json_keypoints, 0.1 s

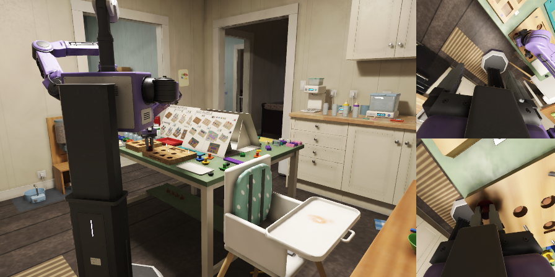R 550 47 60, 0 0 -100, 63 -78 0, 19. L 475 253 461, 0 0 -100, 0 -100 0, 94. Base. Camera -1031 -642 504, 96 18 -22, 18 -98 0
{"right": {"points": [549.5, 46.8, 180.4, 537.3, 61.9, 60.4, 561.7, 31.8, 60.4]}, "left": {"points": [474.4, 252.9, 580.6, 474.6, 195.8, 460.7, 474.5, 309.8, 460.5]}, "base": [0.0, 0.0, 0.000]}

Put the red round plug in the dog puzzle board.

{"right": {"points": [549.4, 46.7, 177.2, 543.3, 54.6, 57.2, 556.0, 38.9, 57.2]}, "left": {"points": [474.5, 252.5, 580.6, 474.7, 195.4, 460.6, 474.7, 309.4, 460.5]}, "base": [0.0, 0.1, 0.000]}
